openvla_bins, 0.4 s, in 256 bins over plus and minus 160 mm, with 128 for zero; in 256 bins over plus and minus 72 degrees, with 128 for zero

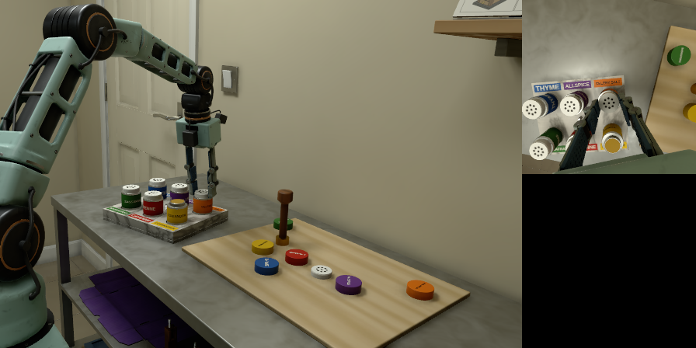R -151 35 1220, 2 93 38, 92 13 -38, 42. Base. Camera 450, 5 -97 -25

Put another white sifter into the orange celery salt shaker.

128 118 125 128 129 129 113 128 128 128
